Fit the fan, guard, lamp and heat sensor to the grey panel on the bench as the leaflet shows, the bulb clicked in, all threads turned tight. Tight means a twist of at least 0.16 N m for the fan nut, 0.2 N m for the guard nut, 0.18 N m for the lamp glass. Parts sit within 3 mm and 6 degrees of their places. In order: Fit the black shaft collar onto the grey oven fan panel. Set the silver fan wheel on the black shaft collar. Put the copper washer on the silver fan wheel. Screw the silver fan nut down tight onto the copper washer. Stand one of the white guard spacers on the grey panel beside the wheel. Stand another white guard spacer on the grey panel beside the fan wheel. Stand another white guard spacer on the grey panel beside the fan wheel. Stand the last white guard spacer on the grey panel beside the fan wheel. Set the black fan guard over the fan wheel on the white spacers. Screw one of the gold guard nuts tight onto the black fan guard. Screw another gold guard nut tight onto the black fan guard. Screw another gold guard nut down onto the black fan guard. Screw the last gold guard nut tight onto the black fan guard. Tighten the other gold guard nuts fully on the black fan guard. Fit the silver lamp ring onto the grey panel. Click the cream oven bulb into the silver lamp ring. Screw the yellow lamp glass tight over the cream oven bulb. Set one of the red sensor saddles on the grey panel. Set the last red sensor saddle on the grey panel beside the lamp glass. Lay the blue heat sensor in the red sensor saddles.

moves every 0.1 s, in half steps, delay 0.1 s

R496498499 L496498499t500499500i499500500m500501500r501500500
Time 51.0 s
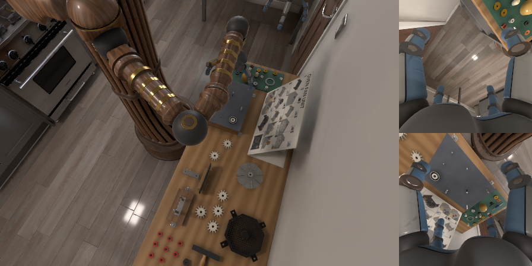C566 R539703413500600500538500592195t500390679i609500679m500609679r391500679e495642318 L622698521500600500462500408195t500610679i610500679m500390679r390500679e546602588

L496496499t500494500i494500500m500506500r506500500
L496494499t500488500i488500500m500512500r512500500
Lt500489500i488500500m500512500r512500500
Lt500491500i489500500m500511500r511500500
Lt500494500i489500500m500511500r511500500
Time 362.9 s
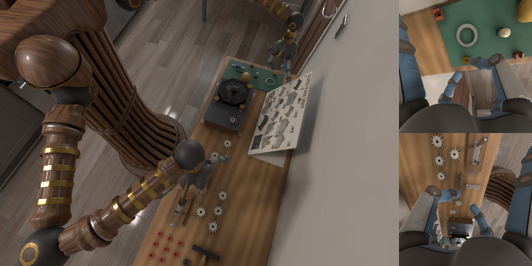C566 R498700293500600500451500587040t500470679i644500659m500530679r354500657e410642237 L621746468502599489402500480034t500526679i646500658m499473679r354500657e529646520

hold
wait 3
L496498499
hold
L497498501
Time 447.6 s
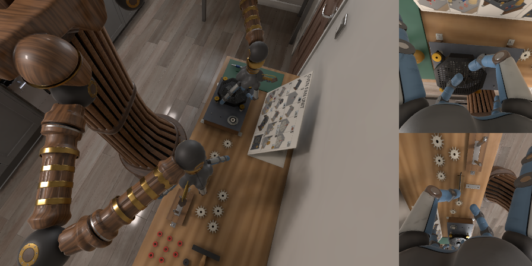C566 R498700292500600500451500587040t500470679i644500659m500530679r354500657e410641237 L567729416501600500545500410022t500522661i643500661m500480660r357500659e534625510

L553500603500510500500t500494498i497500502m500507496r506500505
L553500603502510501500t500502501i503500497m500497502r498500499
L553500605502508501500t500503502m500496503
L553500603500508500500
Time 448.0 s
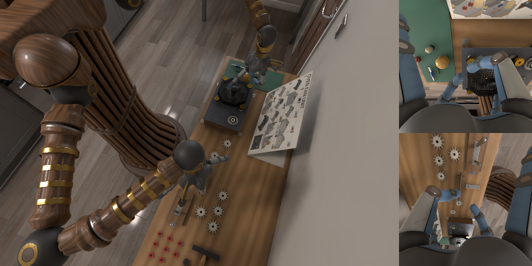C566 R498700293500600500451500587040t500470679i644500659m500530679r354500657e410641237 L577730436500600500538500408019t500520661i642500661m500482660r357500660e529625521

L552500601500508500500
L546510594501508498500
L540526581501506498500
L528542555501506498500e494536511
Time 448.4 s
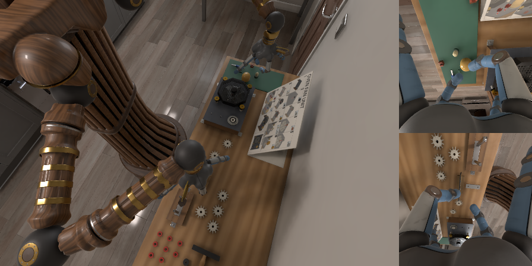C566 R498700293500600500451500587040t500470679i644500659m500530679r354500657e410641237 L588732457500600500533500405025t500522662i645500658m500478662r355500659e523626531

L514548531e502542501
L504540512502502501500
L500524504
L496514500501500498500
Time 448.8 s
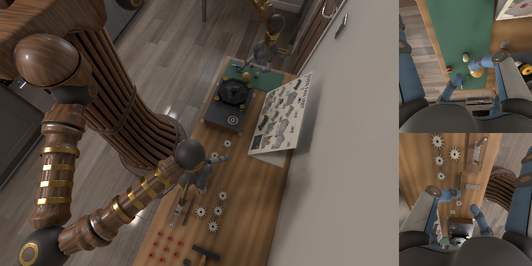C566 R498700293500600500451500587040t500470679i644500659m500530679r354500657e410641237 L591741463499600500530500405025t500522662i645500658m500478662r355500659e522634532

L496504499
hold
hold
L499498502
hold
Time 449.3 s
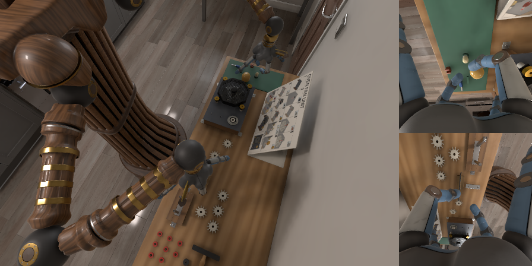C566 R498700293500600500451500587040t500470679i644500659m500530679r354500657e410642237 L591742463500600500530500405025t500522662i645500658m500478662r355500659e522634532

L497502501
L497520501
L497542501
L497554501
L497556501
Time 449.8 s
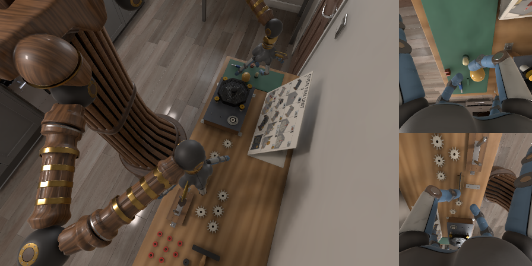C566 R498700293500600500451500587040t500470679i644500659m500530679r354500657e410642237 L591748463500600500530500405025t500522662i645500658m500478662r355500659e523639531

L498544499
L497532501
L497514501
hold
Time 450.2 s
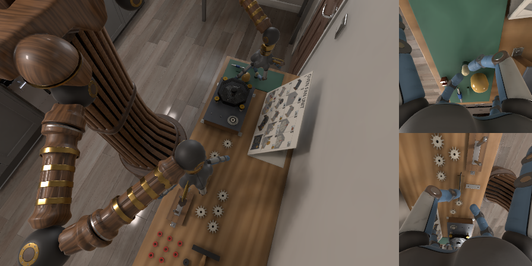C566 R498700293500600500451500587040t500470679i644500659m500530679r354500657e410642237 L591757463500600500530500405025t500522662i645500658m500478662r355500659e523643530

hold
Lt500498500m500502500
Lt500496500m500504500
Lt500495500
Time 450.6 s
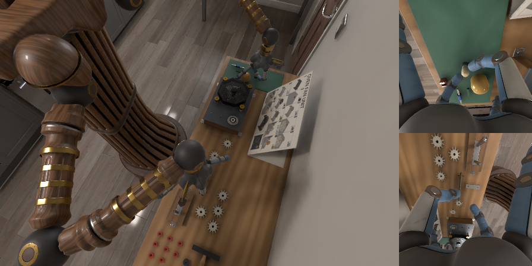C566 R498700293500600500451500587040t500470679i644500659m500530679r354500657e410642237 L591757463500600500530500405022t500521662i645500658m500479663r355500659e523643530

Lt500496500m500505500
Lt500496500m500505500
Lt500498500m500501500
Lt500495496i498500502m500508494r501500500
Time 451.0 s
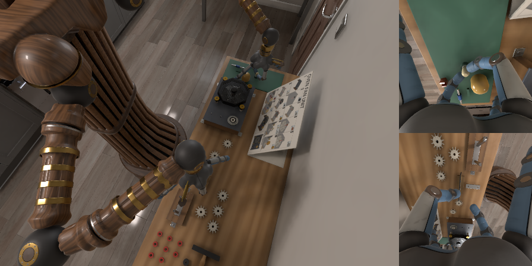C566 R498700293500600500451500587040t500470679i644500659m500530679r354500657e410642237 L591757463500600500530500405015t500517663i645500658m500483663r355500659e523643530

Lt500490491i492500506m500516486r504500503
Lt500486488m500522481r507500506
Li492500506m500521483r507500505
Li492500506m500521484r506500504
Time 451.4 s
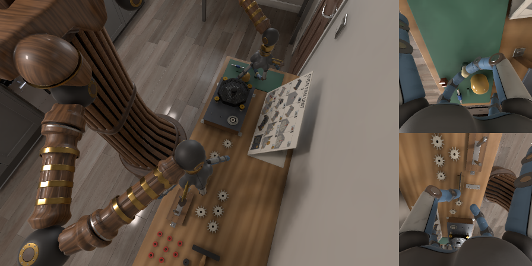C566 R498700293500600500451500587040t500470679i644500659m500530679r354500657e410642237 L591757463500600500530500405012t500515661i638500663m500484661r364500666e523643530

Li492500505r505500504
Li492500505r508500505
L499494502t500484488i492500505m500524480r508500505
L499472502t500482485i492500505m500528475r505500503
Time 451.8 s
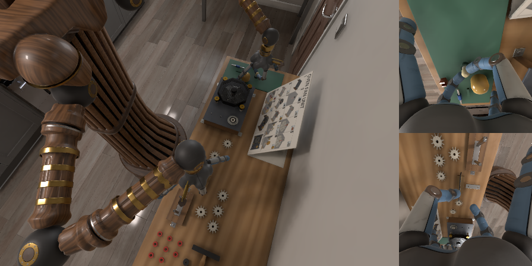C566 R498700293500600500451500587040t500470679i644500659m500530679r354500657e410642237 L591757463500600500530500405012t500515661i629500670m500484661r373500672e523643530

L498444499t500481484i492500504r504500502
L494412493i492500504m499529474r504500502
L487394482i493500504
L476394457i495500503r504500502
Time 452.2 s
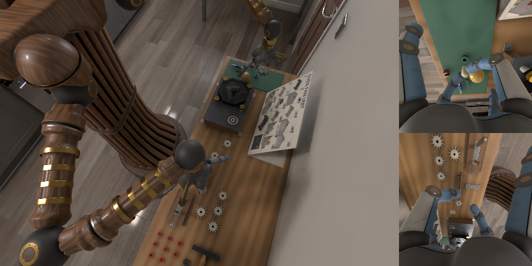C566 R498700293500600500451500587040t500470679i644500659m500530679r354500657e410642237 L591743462500600500530500405011t500515661i620500674m500484661r377500674e522636532

L463410433
L452440412
L443468395r503500501
L439486390
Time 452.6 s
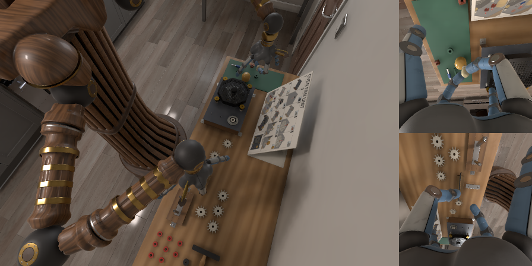C566 R498700293500600500451500587040t500470679i644500659m500530679r354500657e410642237 L582727446501600500530500405011t500515661i616500677m500484661r380500676e524624529

L439492390
L441494390i499500500r503500501
L441494390
L438494391
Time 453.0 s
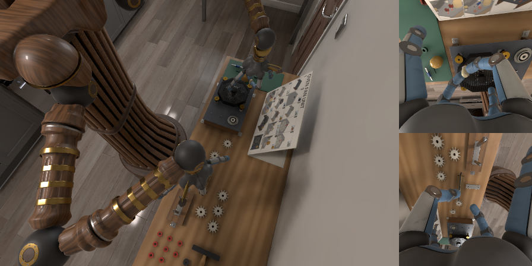C566 R498700292500600500451500587040t500470679i644500659m500530679r354500657e410641237 L570725421500600501530501405011t500515661i616500677m500484661r384500677e531622515

L438494391
L440496392e529518417
L442498393e526522414
L443514400e522522412
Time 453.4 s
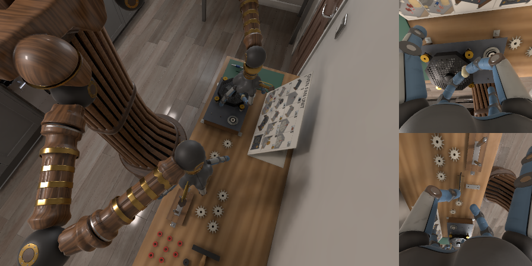C566 R498700292500600500451500587040t500470679i644500659m500530679r354500657e410641237 L555724394500600501530501405011t500515661i615500677m500484661r385500677e540624493

L449532413
L466550442
L481558471
L493548491
